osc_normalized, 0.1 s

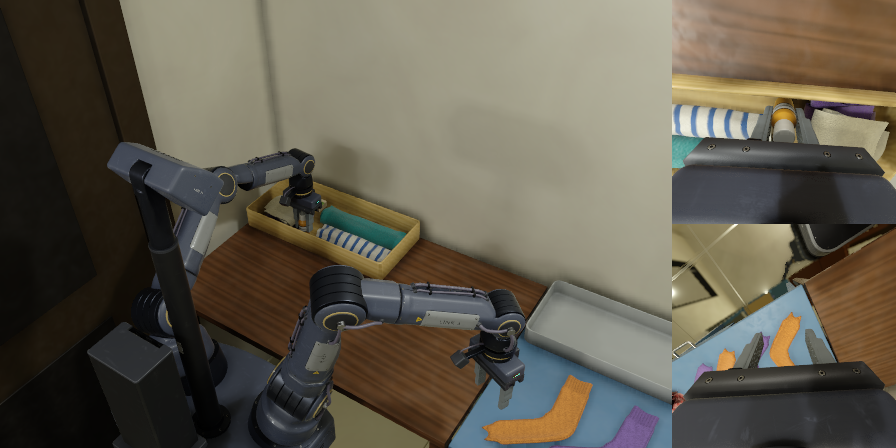R 265 -535 222, 1 0 -100, 42 91 0, 60. L 644 239 64, -4 0 -100, 0 100 0, 31. Base. Camera -607 -828 1376, 62 47 -63, 57 -82 -5

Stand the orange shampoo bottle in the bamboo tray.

[0.000, 0.000, 0.000, 0.000, 0.000, 0.000, -0.10, 0.002, 0.005, -0.012, 0.000, 0.000, 0.000, 0.48, 0.000, 0.000, 0.000]
